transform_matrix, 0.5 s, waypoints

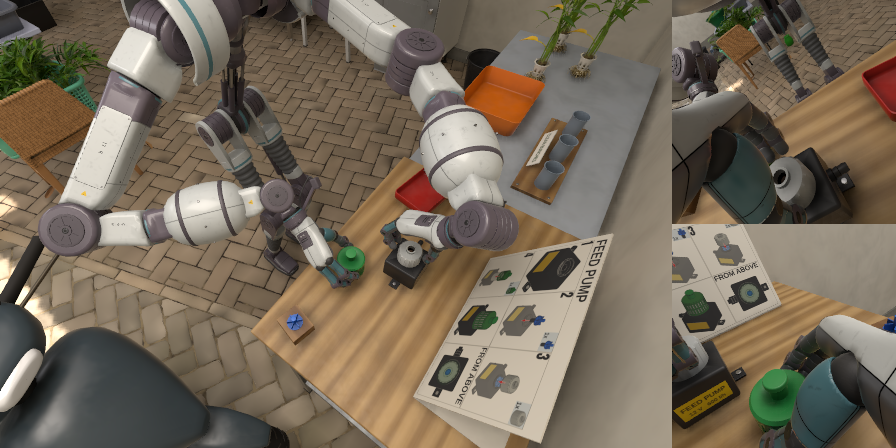R 584 -271 888, 52 43 -74, 64 -77 0, 70, tips 22 12 153, 30 102 154, 6 101 154. L 710 -185 956, -1 -1 -100, 100 -2 0, 66, tips 21 -15 153, 30 -101 155, 6 -101 155. Base. Camera 820 -619 1674, -35 44 -82, 81 58 -3
right matrix: 0.564 0.642 0.519 0.584 0.475 -0.766 0.433 -0.271 0.676 0.003 -0.737 0.888; gripper: 0.070; thumb: 0.022 0.012 0.153; index: 0.030 0.102 0.154; middle: 0.006 0.101 0.154
left matrix: 0.022 1.000 -0.005 0.710 1.000 -0.022 -0.005 -0.185 -0.005 -0.005 -1.000 0.956; gripper: 0.066; thumb: 0.021 -0.015 0.153; index: 0.030 -0.101 0.155; middle: 0.006 -0.101 0.155
base: 0.000 0.000 0.000

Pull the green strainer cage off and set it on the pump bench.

right matrix: 0.564 0.642 0.519 0.584 0.474 -0.766 0.433 -0.271 0.676 0.001 -0.737 0.888; gripper: 0.089; thumb: 0.021 0.002 0.153; index: 0.030 0.114 0.154; middle: 0.006 0.113 0.154
left matrix: 0.021 1.000 -0.004 0.710 1.000 -0.021 -0.006 -0.185 -0.006 -0.004 -1.000 0.947; gripper: 0.039; thumb: 0.021 -0.023 0.153; index: 0.030 -0.091 0.155; middle: 0.006 -0.091 0.155
